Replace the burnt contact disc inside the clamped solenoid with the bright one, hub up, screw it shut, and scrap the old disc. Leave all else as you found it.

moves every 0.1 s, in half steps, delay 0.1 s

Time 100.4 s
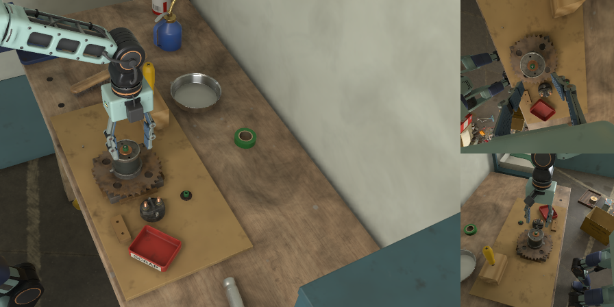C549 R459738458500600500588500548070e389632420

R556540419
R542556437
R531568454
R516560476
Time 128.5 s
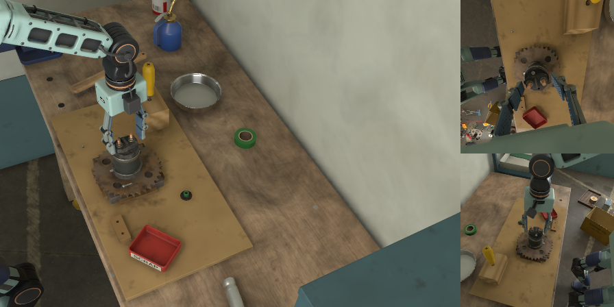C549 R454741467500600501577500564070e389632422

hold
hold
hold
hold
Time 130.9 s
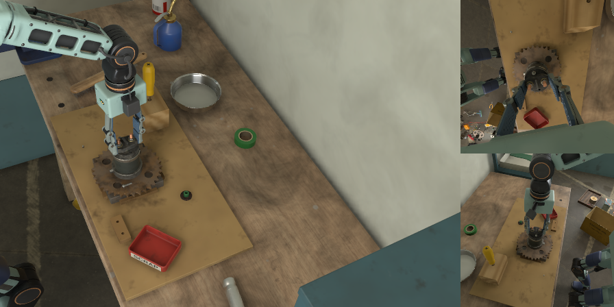C549 R453742467500600500578500563055e389632422

R500498500500514500500
R500500500500516500500
R500500500501516498500
R500500500501516498500
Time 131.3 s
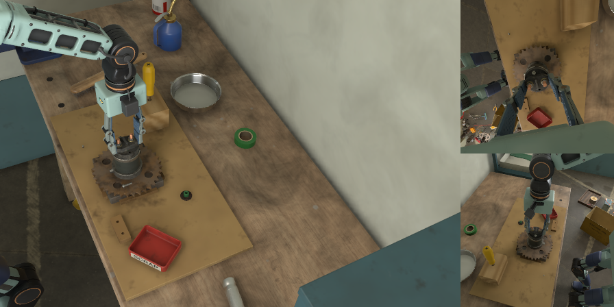C549 R453741467500600500583500556055e389632422

R500498500500514500500
hold
R501500498500502500500
hold
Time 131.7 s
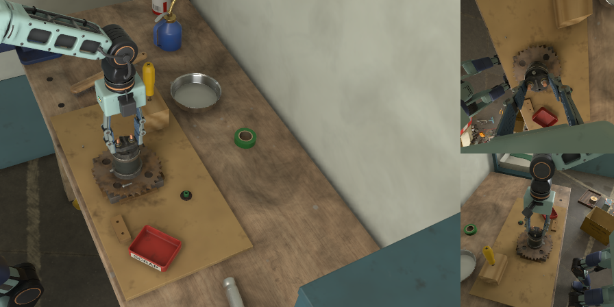C549 R453741467500600500588500548055e389632423

hold
R500500500500500500513
hold
hold
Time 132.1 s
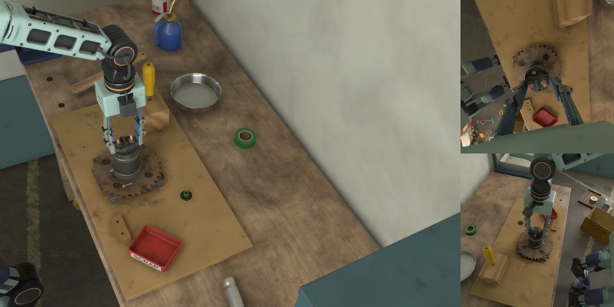C549 R453741467500600501588499548056e389632422

hold
hold
hold
hold
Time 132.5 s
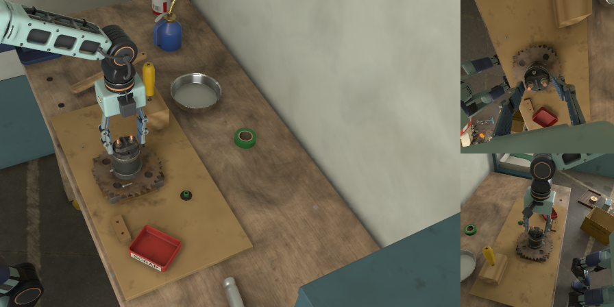C549 R453741467500600501588499548068e389632422

hold
hold
hold
hold
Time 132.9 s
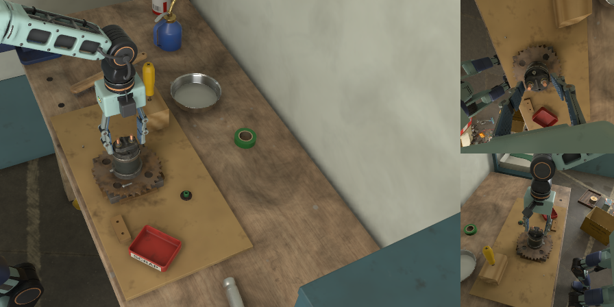C549 R453741467500600501588499548068e389632422

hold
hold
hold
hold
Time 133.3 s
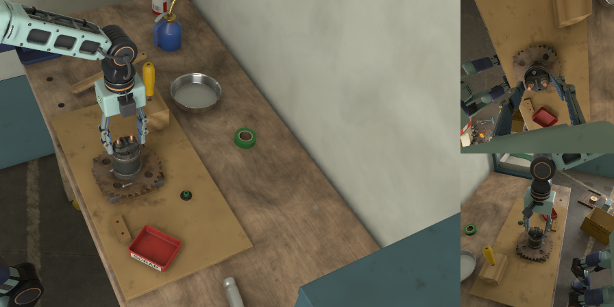C549 R453741467500600501588500548068e389632422

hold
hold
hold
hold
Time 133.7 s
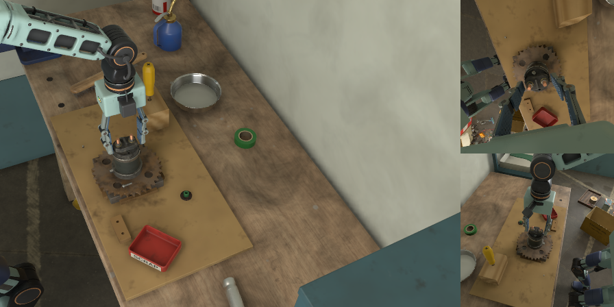C549 R453741467500600501588500548068e389632422

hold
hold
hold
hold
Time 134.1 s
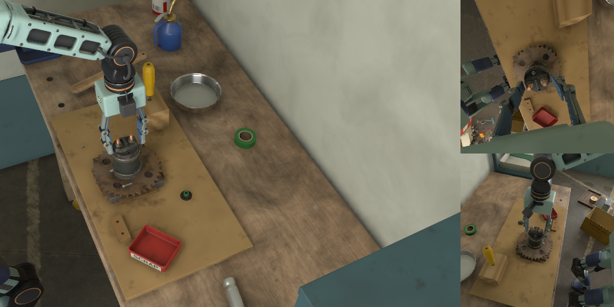C549 R453741467500600501588500548068e389632422

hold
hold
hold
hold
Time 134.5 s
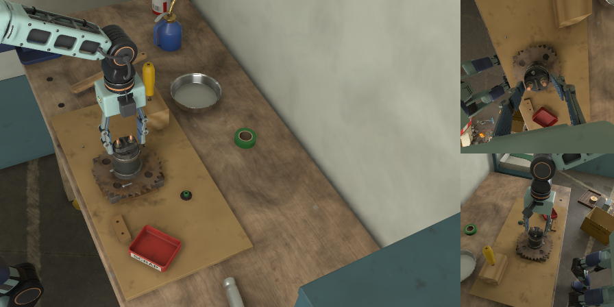C549 R453741467500600501588500548068e389632422

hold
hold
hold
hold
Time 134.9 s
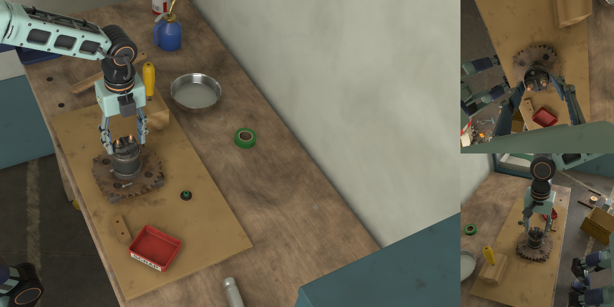C549 R453741467500600501588500548068e389632422

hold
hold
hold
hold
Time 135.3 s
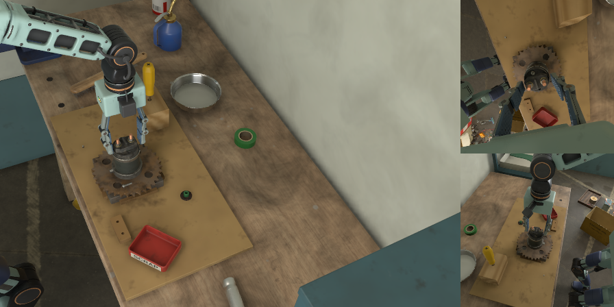C549 R453741467500600501588500548068e389632422

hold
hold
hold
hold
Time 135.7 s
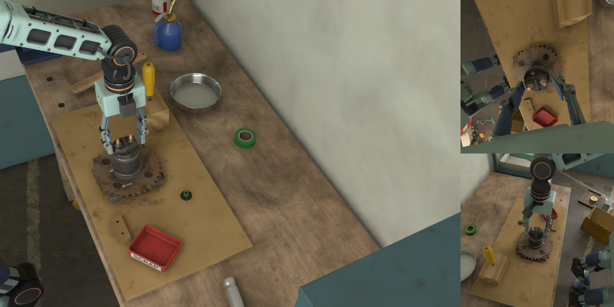C549 R453741467500600501588500548068e389632422

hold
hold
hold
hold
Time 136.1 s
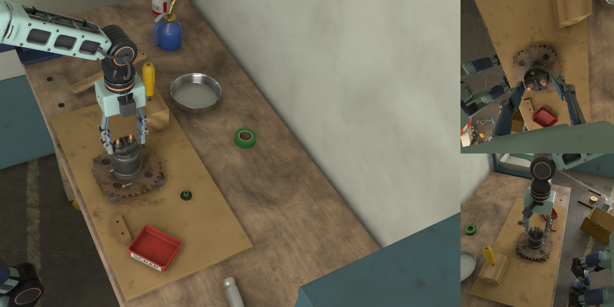C549 R453741467500600501588500548068e389632422

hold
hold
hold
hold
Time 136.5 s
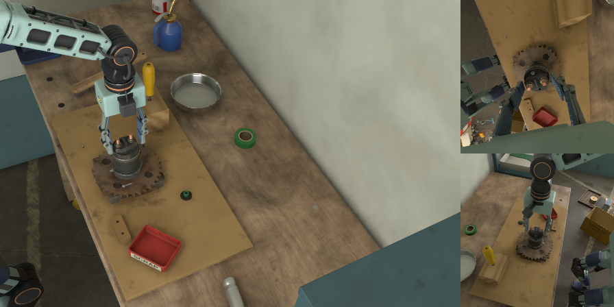C549 R453741467500600501588500548068e389632422

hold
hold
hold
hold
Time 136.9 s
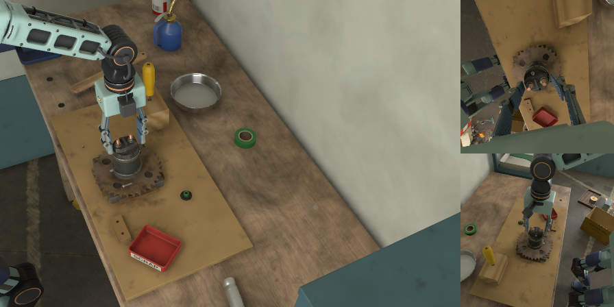C549 R453741467500600501588500548068e389632422

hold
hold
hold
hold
